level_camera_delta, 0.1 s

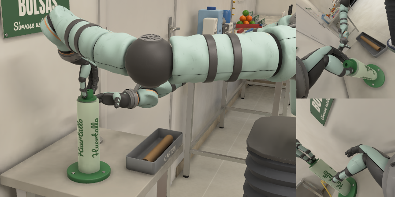R -127 362 1113, -21 -1 -98, -98 1 21, 76, tips 12 -5 105, 18 83 105, 4 84 105. L -148 284 980, 0 100 0, -32 0 -95, 23, tips 13 -23 104, 18 -58 105, 3 -59 105. Base. Camera 519, 1 29 96, 100 -2 0

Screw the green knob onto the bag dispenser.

R500500500500500500501t500499500i500500500m500500500 L500500501500553500485t500490497i500507498m500504499 B500500500
